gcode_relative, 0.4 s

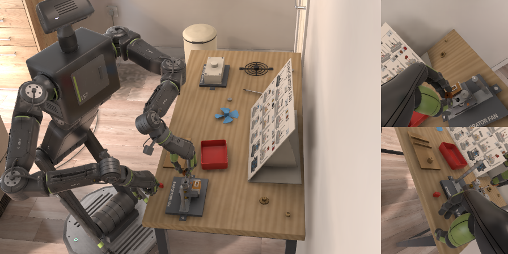R 462 -160 904, 0 0 -100, 36 93 0, 27, tips 15 26 124, 24 68 125, 7 68 126, -10 40 66, -22 40 59. L 571 -63 998, 1 0 -100, -88 -47 -1, 7, tips 14 -34 125, 24 -57 125, 6 -54 126, -10 -43 56, -22 -42 51. Base. Camera 1350 -926 2193, -49 58 -65, 80 60 -7

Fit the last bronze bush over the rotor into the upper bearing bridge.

T1 G91 G1 X0.0 Y0.3 Z0.1 A0.0 B0.0 C0.0 S26.3
T2 G91 G1 X0.5 Y0.0 Z-1.6 A0.0 B0.0 C0.0 S0.0
